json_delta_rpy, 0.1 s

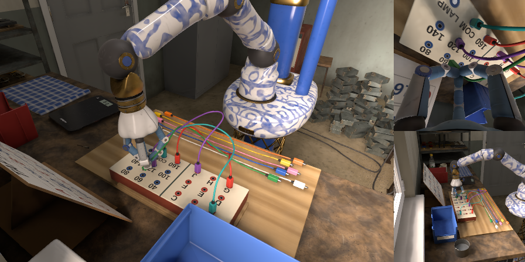R 629 -62 102, -3 19 -98, -17 97 19, 1, tips 0 -8 130, 9 3 133, -9 3 133. Base. Camera 968 263 521, -71 -41 -58, -52 85 3

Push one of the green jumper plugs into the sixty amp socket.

{"arm": {"position": {"x": -2.1, "y": -0.6, "z": -4.3}, "rotation": {"roll": -1.8, "pitch": 0.1, "yaw": 0.0}, "grip": 0.00}}
